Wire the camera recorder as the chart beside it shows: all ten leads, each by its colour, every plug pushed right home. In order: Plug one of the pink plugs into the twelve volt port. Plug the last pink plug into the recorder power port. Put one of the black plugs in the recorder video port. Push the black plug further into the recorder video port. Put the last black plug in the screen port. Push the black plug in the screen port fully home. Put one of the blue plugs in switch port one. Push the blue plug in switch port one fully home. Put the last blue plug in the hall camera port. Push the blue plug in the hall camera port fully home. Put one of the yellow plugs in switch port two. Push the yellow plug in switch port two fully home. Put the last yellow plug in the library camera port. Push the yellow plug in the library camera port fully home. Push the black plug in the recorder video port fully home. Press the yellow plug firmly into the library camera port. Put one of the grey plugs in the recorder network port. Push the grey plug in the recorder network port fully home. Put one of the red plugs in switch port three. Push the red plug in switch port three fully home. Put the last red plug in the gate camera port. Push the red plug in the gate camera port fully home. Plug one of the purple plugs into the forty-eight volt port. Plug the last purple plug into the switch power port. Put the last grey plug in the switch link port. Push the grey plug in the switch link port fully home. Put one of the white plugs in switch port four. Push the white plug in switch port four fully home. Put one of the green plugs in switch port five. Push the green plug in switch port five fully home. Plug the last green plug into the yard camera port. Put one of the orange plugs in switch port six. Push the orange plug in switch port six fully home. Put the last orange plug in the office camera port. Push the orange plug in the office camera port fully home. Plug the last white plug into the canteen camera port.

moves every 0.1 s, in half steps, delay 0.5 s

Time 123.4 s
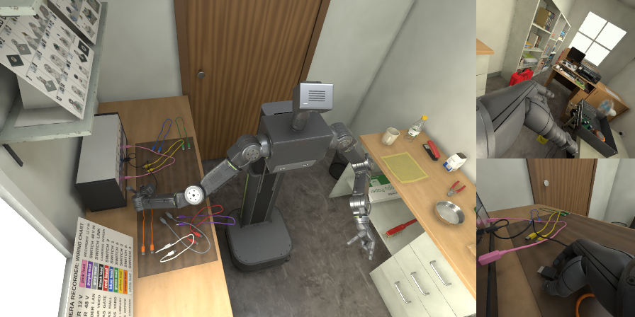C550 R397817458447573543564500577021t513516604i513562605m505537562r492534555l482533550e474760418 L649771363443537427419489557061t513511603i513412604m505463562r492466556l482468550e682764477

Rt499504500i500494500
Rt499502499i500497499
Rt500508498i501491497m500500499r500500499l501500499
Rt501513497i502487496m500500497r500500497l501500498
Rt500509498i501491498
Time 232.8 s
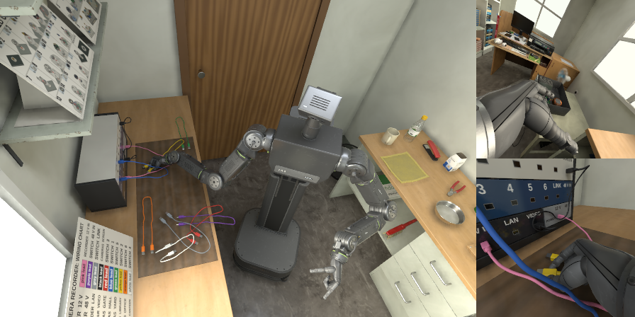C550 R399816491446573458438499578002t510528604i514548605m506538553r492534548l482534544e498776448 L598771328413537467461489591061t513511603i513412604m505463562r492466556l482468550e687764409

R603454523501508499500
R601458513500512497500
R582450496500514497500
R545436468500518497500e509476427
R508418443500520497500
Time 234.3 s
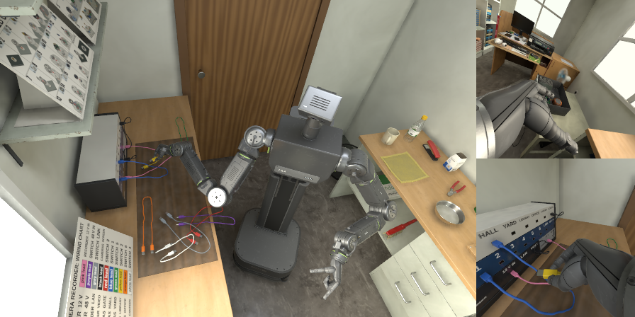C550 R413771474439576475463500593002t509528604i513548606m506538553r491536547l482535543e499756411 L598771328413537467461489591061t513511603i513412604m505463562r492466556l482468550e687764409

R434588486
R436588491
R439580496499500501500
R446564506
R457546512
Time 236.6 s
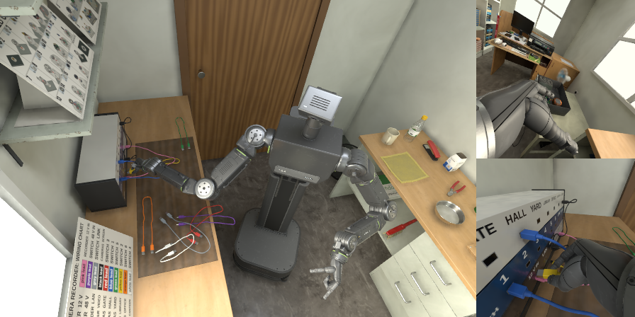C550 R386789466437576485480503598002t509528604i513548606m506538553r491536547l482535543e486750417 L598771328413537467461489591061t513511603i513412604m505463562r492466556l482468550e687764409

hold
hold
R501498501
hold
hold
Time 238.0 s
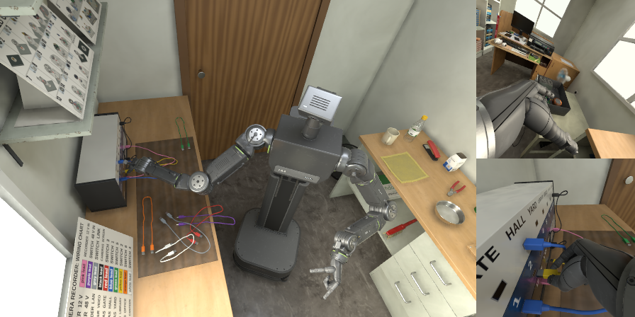C550 R380789467435575489498513599002t509528604i513548606m506538553r491536547l482535543e480745421 L598771328413537467461489591061t513511603i513412604m505463562r492466556l482468550e687764409

R494498497
hold
hold
hold
hold
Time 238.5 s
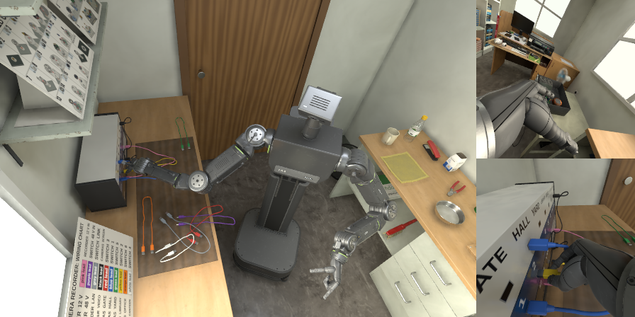C550 R379789466435575490499512599002t509529604i513548606m506538553r491536547l482535543e479745422 L598771328413537467461489591061t513511603i513412604m505463562r492466556l482468550e687764409

hold
R496500499
R491500498t508532484i507468481
R488502495t508533483i507466479
R487502494
Rt509533483
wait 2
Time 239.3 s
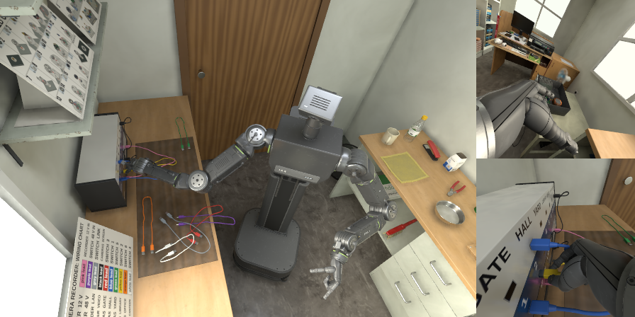C550 R378789466435575490499512599002t509529604i513549606m506538553r491536547l482535543e478745423 L599771328413537467461489591061t513511603i513412604m505463562r492466556l482468550e687764409

hold
Ri507464478
R497500497t509528487i506469483
R500498500t508524490i505472486
R503498503t508522491i505474487
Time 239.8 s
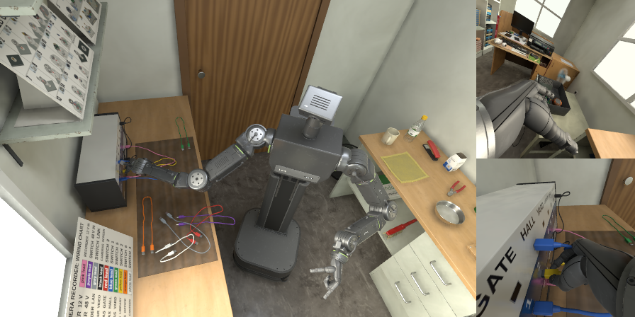C550 R377789466435575490499512599000t507531603i514549606m506538553r491536547l482535543e477745424 L599771328413537467461489591061t513511603i513412604m505463562r492466556l482468550e687764409

Rt507511496i502485494m500499504r500499503l501499503
Rt506498500i500501498m500497505r500498507l500499503
Rt505492501i499508500m499499508r500499505l500499504
Rt505492501i499508500
Rt503493501i499507500r500500502
Rt501497500i500505499m500500502l500500501
Rt499500500m500500501l500500501
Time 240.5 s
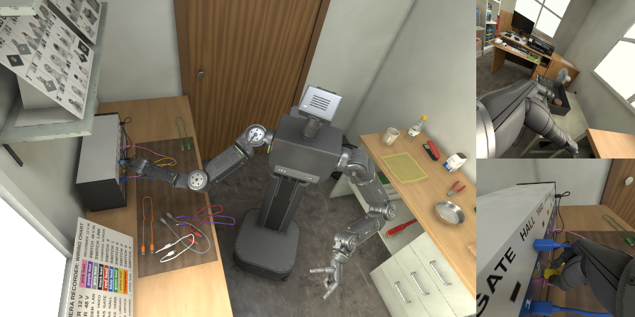C550 R377789466435575490499512599002t508528604i513550606m506536556r491535550l482534545e478745423 L598771328413537467461489591061t513511603i513412604m505463562r492466556l482468550e687764409

R506500503t499501500r500500502l500500501
R514500505l500500501
R525502509i500500501
R532504510i500499501l501500501
R530504508
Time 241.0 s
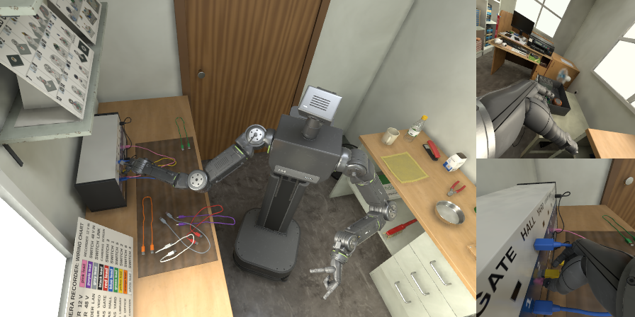C550 R377789466435575490499512599015t513521605i513559605m505536562r491534554l482534548e478745423 L598771328413537467461489591061t513511603i513412604m505463562r492466556l482468550e687764409

R522504506i500498500
Ri500498500l500499501
Ri500498500
Rt500506500i500494500
Ri500494500
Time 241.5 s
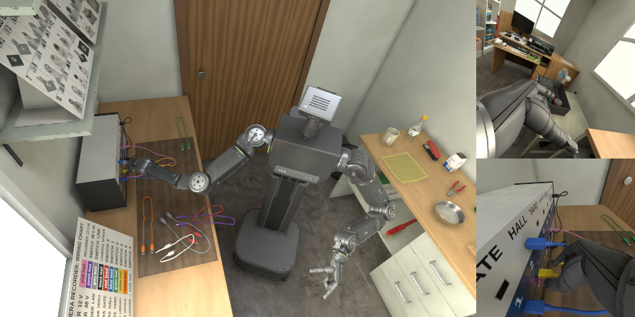C550 R381789467435575490498512599014t512521605i513560606m505536562r491534556l482533549e480746421 L598771328413537467461489591061t513511603i513412604m505463562r492466556l482468550e687764409

Rt500506500i500494500
Rt500506500i500493500
Rt500506500i501493500
Rt500506500i501493500
Rt500506500i501493499
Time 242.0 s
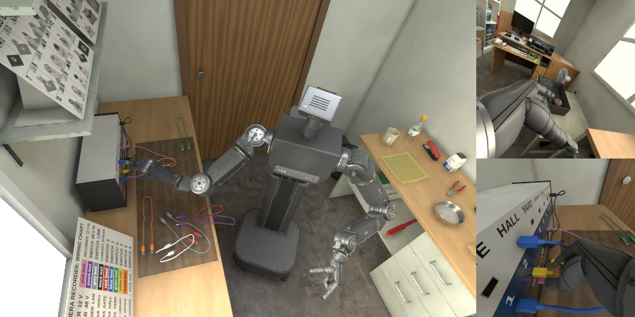C550 R382790467435575490499512599008t512525605i513554606m505536562r491534556l482533550e481747419 L598771328413537467461489591061t513511603i513412604m505463562r492466556l482468550e687764409

Rt500507499i501493498
Rt500508499i501492498
Rt500507498i501493498
Rt501512496i502488496m500500498r500500498l501501499
Rt502517493i503482493m500500497l501500498
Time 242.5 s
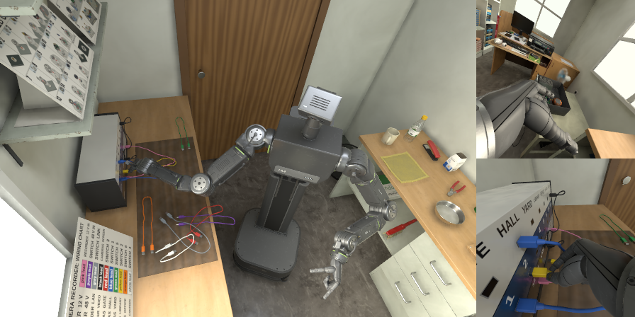C550 R382790467435575490499512599000t512532605i514546606m505536562r491534556l482533550e481747419 L598771328413537467461489591061t513511603i513412604m505463562r492466556l482468550e687764409

R500498500t502519492i503482492r500500497l501500498
R494498497t503519493i503484493m500500497l501500498
R493498493t503518494r500500498l501500498
R490498491m500500497r500500498l500500498
R488500489t506517494i503486493r500500498l500500498
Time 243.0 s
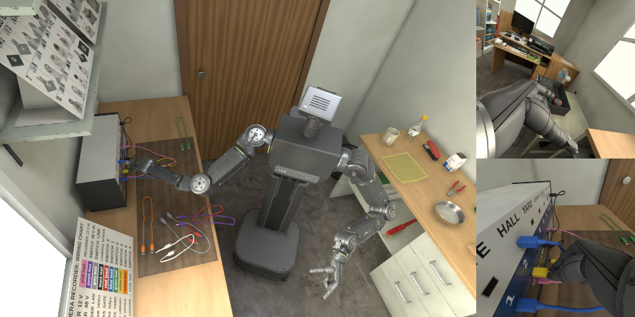C550 R383790467435575490499512599000t512534605i514543606m505536561r491534555l482533550e481746419 L598771328413537467461489591061t513511603i513412604m505463562r492466556l482468550e687764409

R485500489t507517494i503485493m500500497r500500498l500500498
R482502490t507518494i503484492r500500498
R481504491m500500498r500500498l500501498
R483504492500498500500m500500498r500501498
Rm500500498r500501498
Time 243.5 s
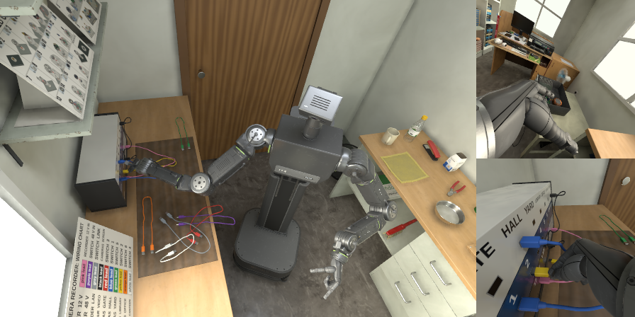C550 R382789466435575490499512599000t507538604i515540604m505537557r492534552l483533546e481746420 L599771328413537467461489591061t513511603i513412604m505463562r492466556l482468550e687764409

Rl500501499
Rr500501499
Ri503484492
Rr500501499
hold
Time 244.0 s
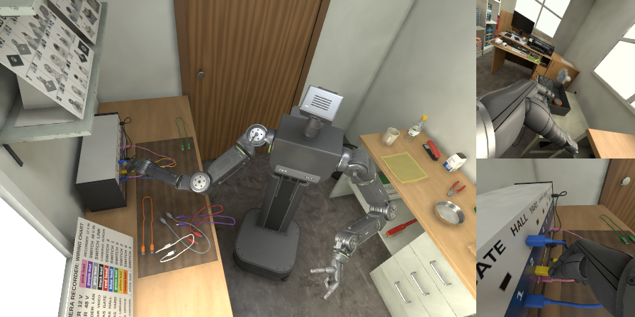C550 R381789465435575490499512599000t507538604i515540604m505539556r492534548l482534544e480746421 L599771328413537467461489591061t513511603i513412604m505463562r492466556l482468550e687764409

R493504499t507517494i503485493
R499502501t506507498i501494497m500498501r500500501l500500501
R504498501t506491501i499509501m500499502r500499503l500499503
R506498503t506485501i498519502m500498504r500499505l500499505
R507496504t505485500i498516501m500499504r500499504
R513490506i498515500l500500502
R522478509i498513500r500500502l500500501
R536458511i498513501m500500501l500500501
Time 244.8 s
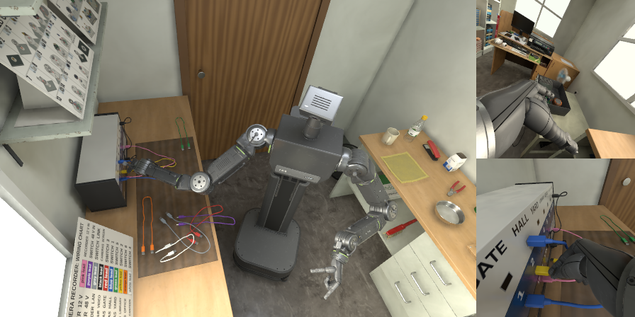C550 R381789465435575490499512599000t507538604i514541605m505539556r492535548l482535543e480746420 L599771328413537467461489591061t513511603i513412604m505463562r492466556l482468550e687764409

R547440510i499503501r500500502
R563424511i500499500r500499502l501499502e528466442
R567418512i500497500m500499501
R560428511i500496500r500500501
R544446510i500497500
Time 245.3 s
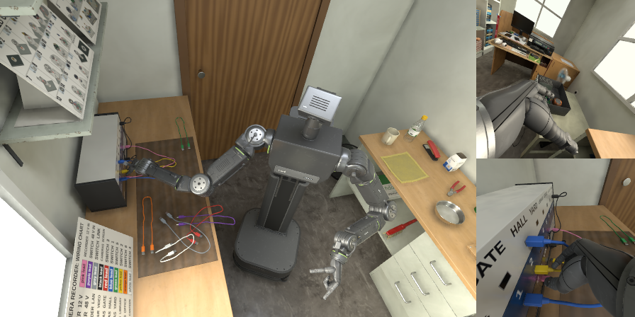C550 R382788465435575490498512599013t512522605i513557605m505537561r492534553l482534548e481746418 L598771328413537467461489591061t513511603i513412604m505463562r492466556l482468550e687764409

R526468507
hold
hold
hold
hold
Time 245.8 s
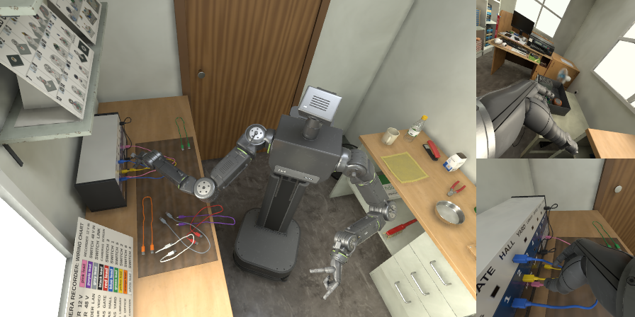C550 R393774467435575490498512599014t512522605i512560605m505536562r492533555l482533550e486740408 L598771328413537467461489591061t513511603i513412604m505463562r492466556l482468550e687764409

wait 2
R496456507502500507500t500504500i500496500 L512500505500496500500t500496501i500504501
R489416512505498515500t500505500i500495500 L526502507500488497500t500495501i500505501
R478394510510496531500t500505500i500494500 L555508514500476494500i500505501
R469396502515490543500t500505500i501494500 L583514521502462491500t500493500i500502499
R465386482518484551500t500505500i501494500 L615520525504448490500e509510586
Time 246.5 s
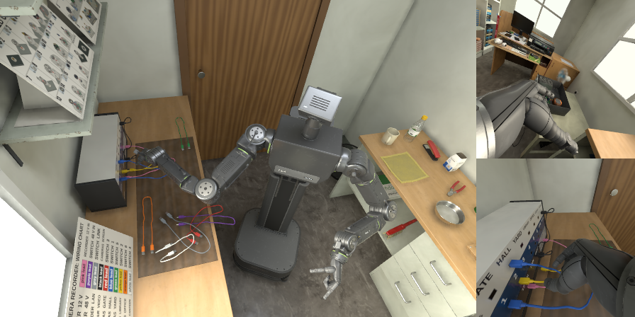C550 R396770468435575490498512599013t512522605i512558605m505536562r492534555l482533550e488738406 L598771328413537467461489591061t513511603i513412604m505463562r492466556l482468550e687764409

R467370462520478556500t500505500i501494500 L636524531504436487500t500494500e505510596
R475360438520472556500t500505500i500494500 L649526532505430486500t500494500e498510598
R484362416517468553500t500505500i500494500 L656528533508426485500t500494500e489512593
R496374394515462549500t500505500i501495499 L657528531509424487500t500494500i500495498e483512582
R506388376514458545500t500505498i501494498 L655528532511424488500t500495500i500492498e464522576
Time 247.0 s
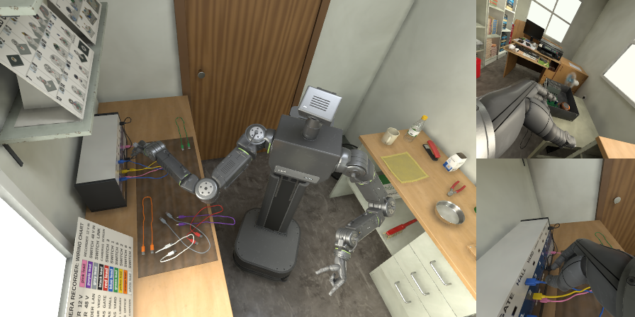C550 R392755469424564491494506600003t512528605i513551606m505536562r492534555l482533550e487737406 L608773330420540456448490585048t513503604i513422607m505463562r492466556l482468550e688765415

R518408360514454542500t501510496i502490496m500500498r500500498l500500498 L643526529511430488500t500495500e436540574
R528424353512450538500t500505499i500499500 L625522526511438491500e412554568
R539442346512448532500m500500499l500500499 L595518521510454492500t500496500e413550551
R548458345511446526500t501504499i500501500r500500501 L565514515507468495500t500496500e432538530
R558476343511446521500t501506498i501497499r500500501 L536508511
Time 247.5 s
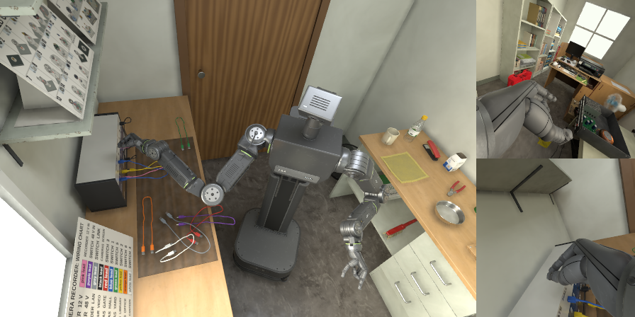C550 R387728454409536481475488596000t512533605i514543605m505536562r492534555l482533550e492741404 L638778335451549427415492552039t513494604i513422607m505463562r492466556l482468550e688766433

R568490343509446517500r499500500 L519504506501490499500t500497500
R577506349508446512500i500498499r500500499
R584518353509444508500t501505498
R590530361509444505500t501504499e550560540
R596540366509444502500t501503499i500501500r500500501e550558543
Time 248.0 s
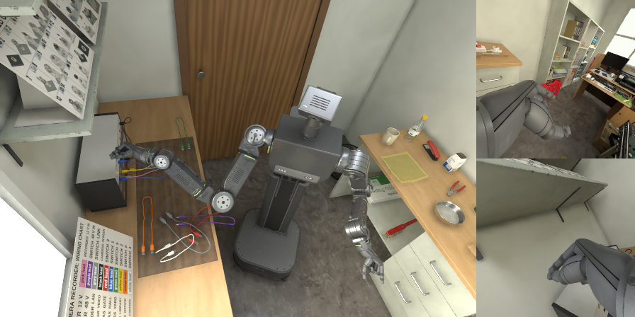C550 R394713420415519450447471580000t512534605i515542605m505536561r492534554l482533549e504754406 L660782338481556419402495519036t513488604i513416606m505463562r492466556l482468550e674774446

R602548374508446500500i500501500m500500501l500500501e540562560 Lt500499500
R607556381510446495500e523570585
R613564392510448492500e503572613 Lt500499500
R619572400509448490500e487568631 Lt500499500
R624578410509448487500e475556639 Lt500503500i500499500
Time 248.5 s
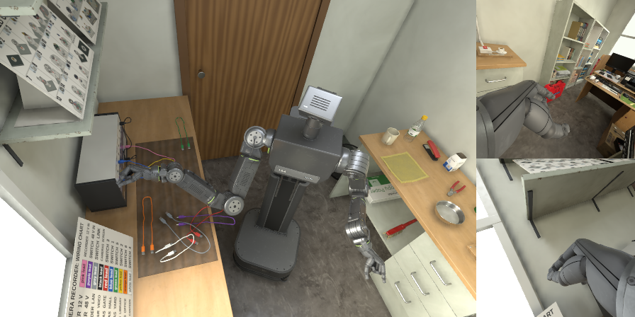C550 R409715393434518427426463557000t512533605i514541605m505536561r492534554l482533549e512763409 L661782339483556419402495517034t513486604i513416606m505463562r492466556l482468550e673775446

R627582418511448485500e462540641 Lt501493499i500510502r500500499l501499499
R632586428512448481500e460526631 Lt500501500i500501500r500500499l501500500
R637590438513450479500e477518606 Lt500499500i500502499r501500500
R640590449512450478500e500514581 Lt499500501i499499499r500500501
R644588457511452475500e508512569 Li499502499
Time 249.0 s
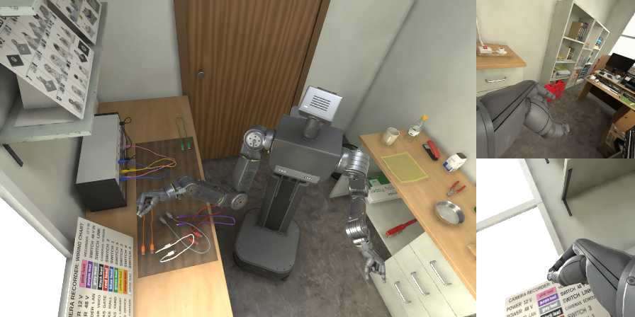C550 R432727369464524410411464526000t512533605i515542605m505536561r492534555l482533550e517776425 L661782338483556419402495517033t513485604i513416606m505463562r492466556l482468550e673775446

R646586470511454475500e502508569 Lt500498500i500504500
R648586479513454474500e502506566 Lt500497500i500504500
R650586489513454471500e510506560 Lt500497500i500505500
R650582498514456470500e518506554 Lt500497500i500504500
R653578506514456467500 Lt500497500i500504500
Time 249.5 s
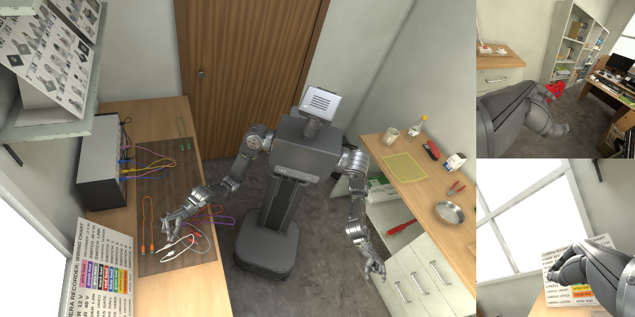C550 R459744355498534406404474493000t512533605i515542605m505536561r492534555l482533550e514782447 L661782339483556419402495517029t513484605i513420606m505463562r492466556l482468550e673775446

R649574513515458468500 Lt500497500i500504500
R627560517511466472500 Lt500496500i500505500
R596544519509474478500 Lt500496500i500504500
R557524514506484487500 Li500505500
L499500501t500497500i500505500
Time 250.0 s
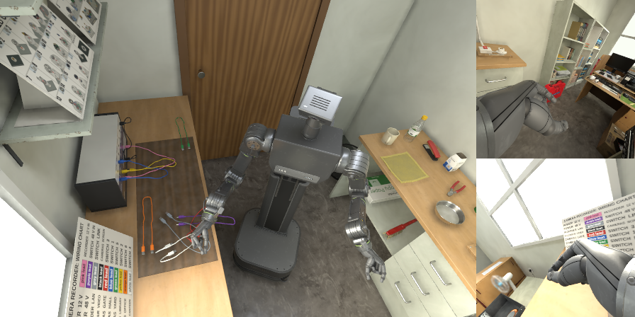C550 R493762351535538415408496461000t512533605i514542605m505536561r492534555l482533550e518784461 L661782339483556419402495517022t513479605i513427605m505463562r492466556l482468550e673775446

R510504504l500500499 Lt500496500i500505500
Lt500496500i500505500
Lt500496500i500505500
Rm500500499 Lt500495500i500505500
Rt500504498i500500499r500500499 Lt500495500i500506500
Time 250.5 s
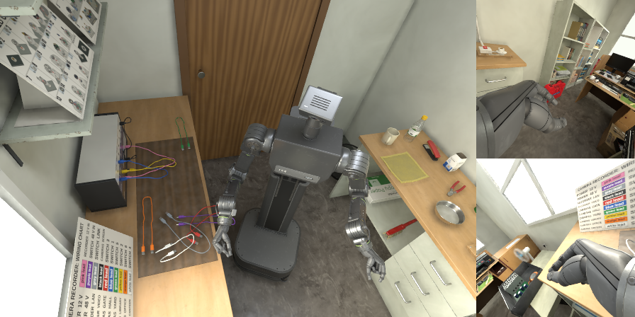C550 R512771354554537424416511446000t512533605i514542605m505536561r492534555l482533550e522785467 L661782339483556419402495517013t513474605i513435605m505463562r492466556l482468550e673775446

Rt501505498i501499499 Lt500495500i500506500
R499500501m500500499 Lt500495500i500506500
Li500506500
Rt500504499 Li500506500
Ri500501500 Li500506500
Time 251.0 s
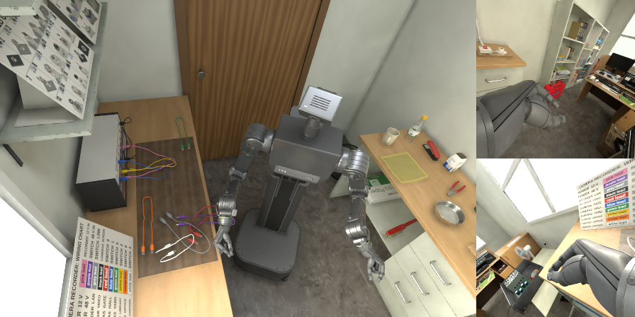C550 R512771354554537425417511446000t512533605i514542605m505536561r492534554l482533549e521785467 L661783338483556419402495517003t513468605i513442606m505463562r492466556l482468550e673775446

Li501506500
Li501507500
Rm500500501 Lt500492497i501510497r500500499
Lt502479490i504522489m500500498r500500498l500500498 B500500498
Lt501490496i502509496m501500497r500500497l501500498 B500499493
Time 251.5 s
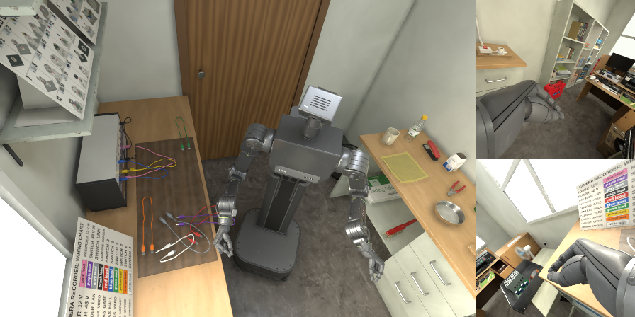C550 R512771354554537425417511446000t512533605i515541605m505536560r492534554l482533549e521785467 L661783338483556419402495517000t513463605i513451606m505463562r492466556l482468550e673775446

Lt500495498i501504499l501500498 B499497485
Lt501497498m500500497r500500498l500500498 B498496475
Li501505498r500500498 B498495466
Lt500497498i500504498r500499498l500499499 B498494458
Lt500495498i500503498l500499499 B497492451
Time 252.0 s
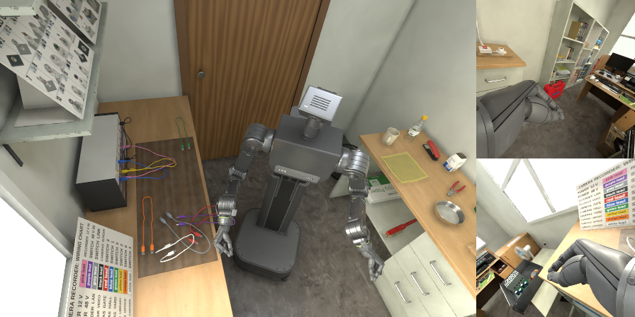C550 R511771355554537424416511446000t512533605i515541605m505536561r492534554l482533549e521785468 L660783338483556419402495518000t512463604i514456606m505463560r492466554l482468549e673775445

Li500502499 B496491443
Lt501494498 B496490436
R499498504 Lt501495498i501501499 B496490431
B495489426
B495488422
